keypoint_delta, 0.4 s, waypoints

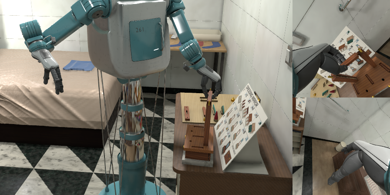R -349 437 1187, 0 100 1, 65 1 -76, 96, tips 15 -12 123, 21 106 124, 4 106 125. L 290 540 1371, 1 100 5, -98 0 22, 11, tips 16 -34 124, 24 -60 125, 7 -60 125. Base. Camera 832, 1 38 93, 100 -1 0

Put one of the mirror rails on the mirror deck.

R500500500t500500500i500500500 L501512506509500485487500490t501488496i499506498m499505497 B500500500
